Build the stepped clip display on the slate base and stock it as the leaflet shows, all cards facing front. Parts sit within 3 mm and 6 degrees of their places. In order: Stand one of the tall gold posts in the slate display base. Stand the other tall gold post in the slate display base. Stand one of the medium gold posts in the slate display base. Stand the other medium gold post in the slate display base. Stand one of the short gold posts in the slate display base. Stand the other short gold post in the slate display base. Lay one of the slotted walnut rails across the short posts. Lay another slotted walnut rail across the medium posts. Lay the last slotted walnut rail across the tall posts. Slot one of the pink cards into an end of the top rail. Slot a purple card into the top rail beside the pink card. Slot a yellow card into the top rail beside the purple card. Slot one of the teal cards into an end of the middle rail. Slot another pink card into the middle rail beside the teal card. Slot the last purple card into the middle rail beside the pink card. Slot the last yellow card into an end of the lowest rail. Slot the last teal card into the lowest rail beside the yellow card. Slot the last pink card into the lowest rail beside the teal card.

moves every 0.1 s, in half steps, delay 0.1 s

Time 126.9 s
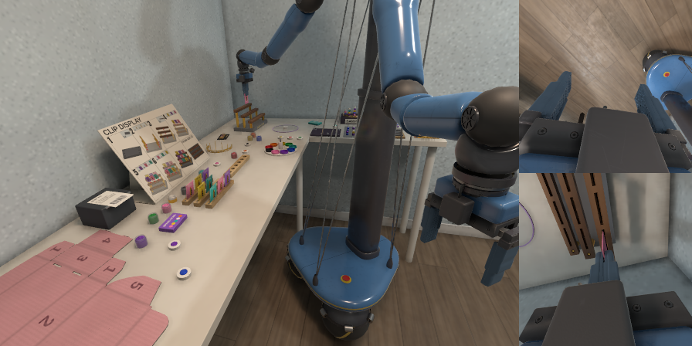C525 R471569699500600500408500540001e512510630 L574583337500600500466500594094e583534416

hold
R498506501
R498510501
R500510500
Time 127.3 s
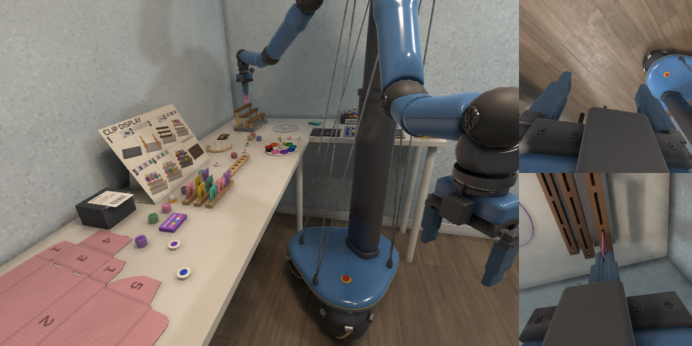C525 R471569699500600500408500540001e512510630 L574583337500600500466500594094e583534416

R500510500
R500512500
R500510500
R500510500
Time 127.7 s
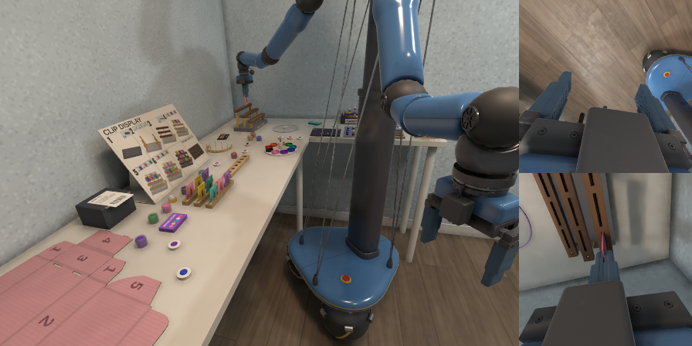C525 R471572699500600500408500540001e512510630 L574583337500600500466500594094e583534416

R500508500500500500510
R500504500500500500507
hold
hold
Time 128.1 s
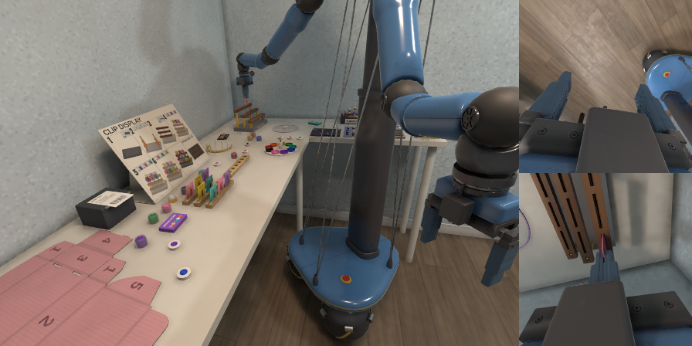C525 R471573699500600500408500540001e512509630 L574583337500600500466500594094e583534416

hold
hold
hold
hold
R496498501
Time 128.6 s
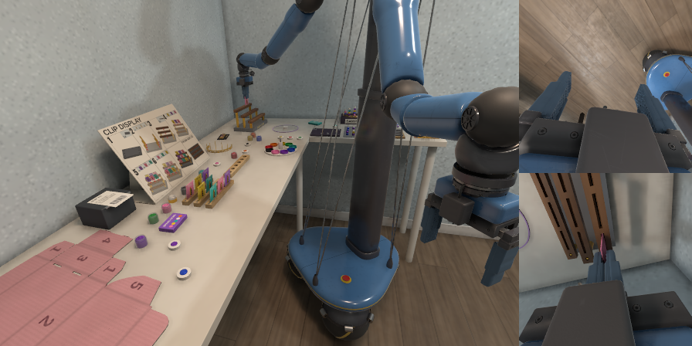C525 R471573699500600500408500540005e512509630 L574583337500600500466500594094e583534416

R491498505
R491498505
R494500502
hold
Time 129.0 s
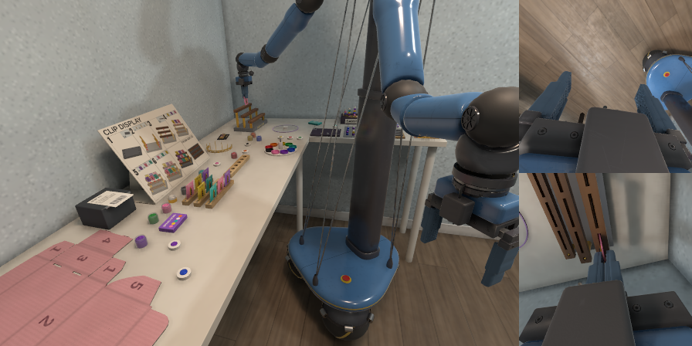C525 R469573699500600500408500540005e511507631 L574583337500600500466500594094e583534416

hold
R506500498
R509500496
R509500496
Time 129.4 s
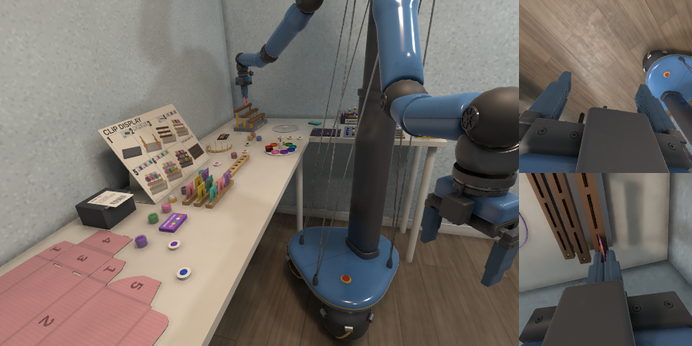C525 R469573699500600500408500540005e511507631 L574583337500600500466500594094e583534416

R507500497
hold
R502500499
R502500499
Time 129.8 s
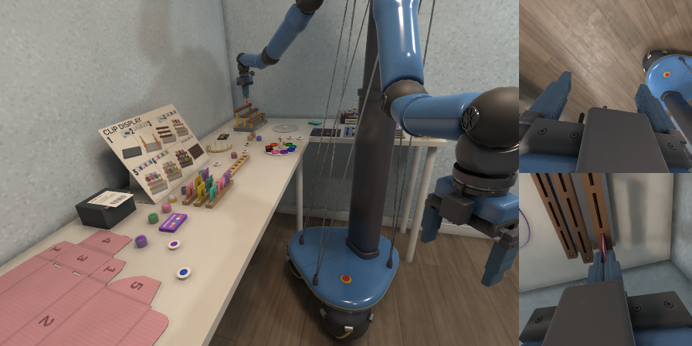C525 R471573699500600500408500540005e512510630 L574583337500600500466500594094e583534416

R502494499500500500515
R500468496
R499448485
R492464452
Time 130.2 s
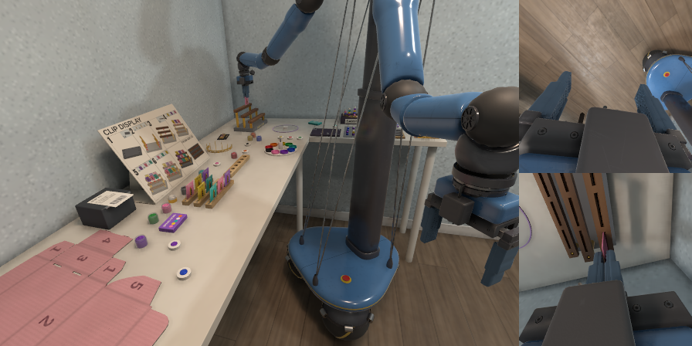C525 R471570698500600500408500540005e513511630 L574583337500600500466500594094e583534416

R486492415
R484508399497498499500
R484512397500498500500
R482514398503498503500
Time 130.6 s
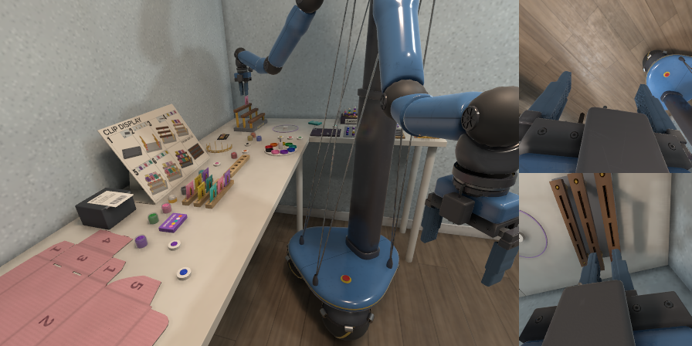C525 R469566683500600500408500539020e514522619 L574583337500600500466500594094e583534416

R483514400507498506500
R483514400
R484514399501500502500
R483512400502498506500
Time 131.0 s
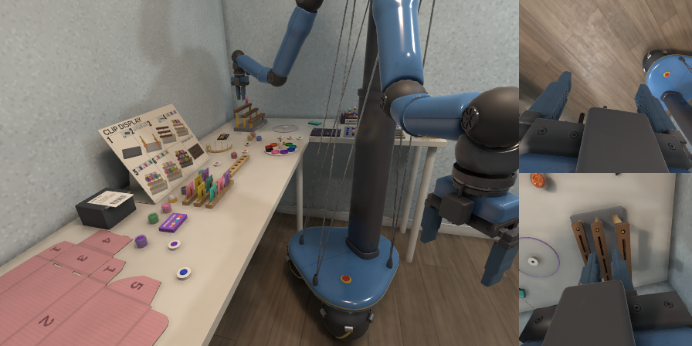C525 R465569660497600504408495538020e518535602 L574583337500600500466500594094e583534416

R481512400504498509503
R483514400
R484514399499498503500
R483512400
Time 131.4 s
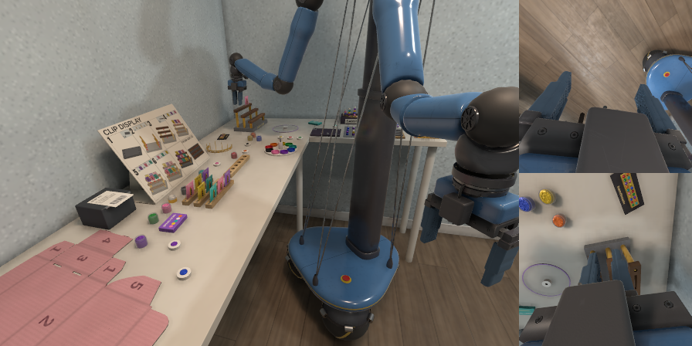C525 R461572638492599507408490537020e524542588 L574583337500600500466500594094e583534416

R483512400496498501500
R484512399
R484514399496500501500
R484514399496498501500
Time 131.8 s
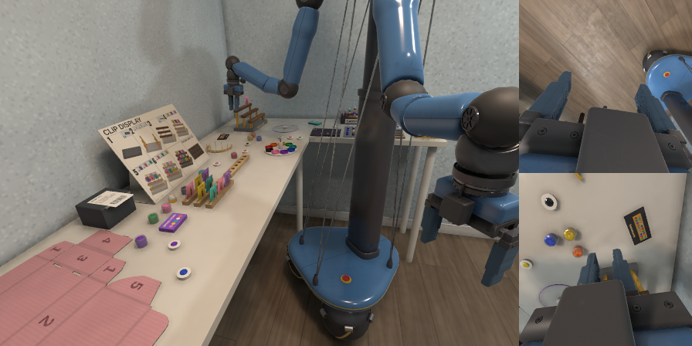C525 R458575615491599505407490536023e529545578 L574583337500600500466500594094e583534416

R484512399496498501500
R483512400496498501500
R484512399496498500500
R484512399494500496500
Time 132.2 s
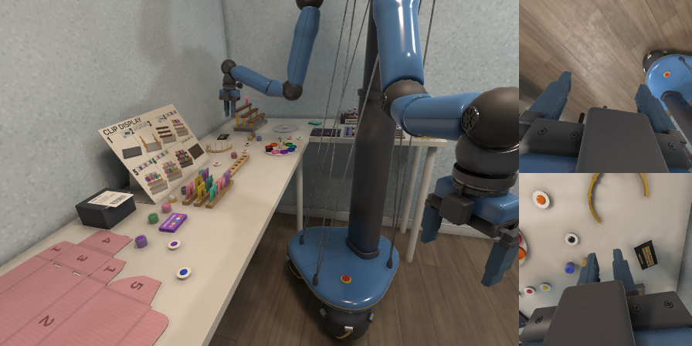C525 R454578593490599503407490535023e533546571 L574583337500600500466500594094e583534416

R486512398495500491503
R484512399495498493500
R484512399497498497500
R487512400498498494500
